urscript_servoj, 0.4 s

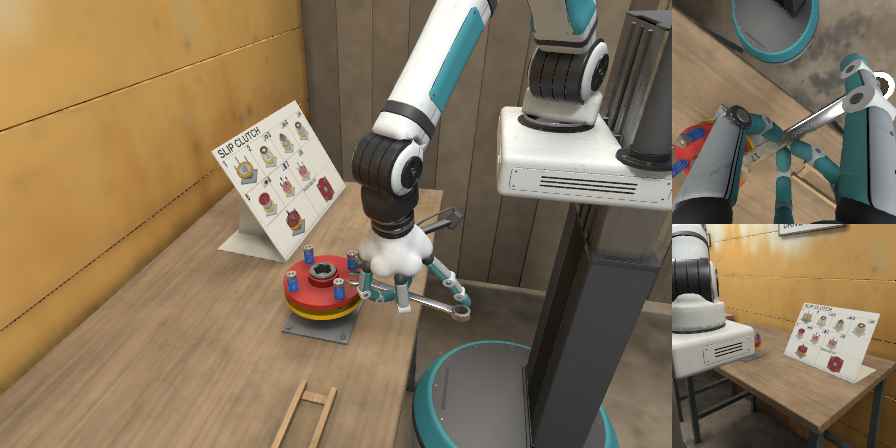R joints -62 38 100 -3 53 -9, 300 437 133, -6 -19 -98, 29 94 -20, 15, tips 0 -16 133, 95 -31 142, 9 12 132, -10 13 133, -96 -31 142. Torso joints 786. Base. Camera 216 975 591, 28 -81 -51, -95 -30 -4
servoj([-1.0840, 0.6610, 1.7536, -0.0441, 0.9256, -0.1554])
rq_move(231)
set_thumb([0.000, -0.016, 0.133])
set_index([0.095, -0.031, 0.142])
set_middle([0.009, 0.012, 0.132])
set_ring([-0.010, 0.013, 0.133])
set_little([-0.096, -0.031, 0.142])
set_torso([0.786])
set_base([0.000, 0.000, 0.0000])

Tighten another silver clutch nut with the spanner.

servoj([-1.0882, 0.6861, 1.7483, -0.0570, 0.9053, -0.1939])
rq_move(255)
set_thumb([0.000, -0.010, 0.129])
set_middle([0.009, 0.009, 0.130])
set_ring([-0.010, 0.010, 0.132])
set_little([-0.096, -0.032, 0.142])
set_base([0.000, 0.000, -0.0002])
